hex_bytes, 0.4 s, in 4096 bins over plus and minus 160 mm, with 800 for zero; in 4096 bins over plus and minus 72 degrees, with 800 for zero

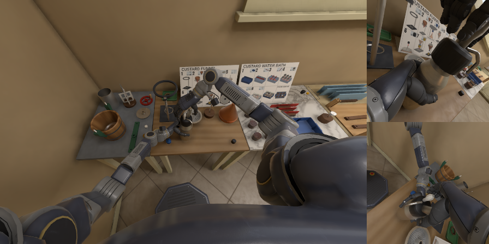R 19 528 386, 0 100 0, -96 0 -28, 80, tips 15 -1 125, 21 94 126, 4 94 125, -13 95 122, -28 95 107. L 30 674 385, 93 35 -8, -9 0 -100, 65, tips 16 -6 124, 22 -85 125, 5 -87 125, -12 -90 121, -27 -90 109. Base. Head -13 57. Camera 767, 0 84 55, 100 0 0

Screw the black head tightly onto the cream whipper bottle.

7FF8088147FE7FF2E62AB8008008008008008008008008008008008008008008008008008008008008007B0800800800800800800800800800800800800800800800800800800800800
